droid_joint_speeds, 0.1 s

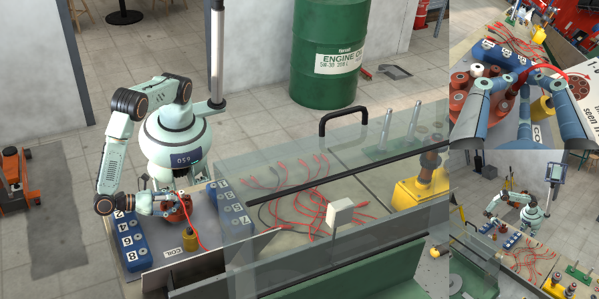R joints 43 58 84 58 100 -66, 426 -151 136, 16 96 -21, 99 -17 0, 12, tips 0 -20 146, 11 6 145, -7 6 143. Torso joints 282. Base. Camera 1617 -423 1280, -74 29 -60, 38 92 -3

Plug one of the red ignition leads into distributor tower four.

[-0.02, 0.01, 0.00, 0.01, -0.01, 0.00, 1.00, 0.000, 0.000, 0.000, 0.000, 0.000, 0.000, 0.000, 0.000, 0.000, 0.000, 0.000, 0.000, 0.00]
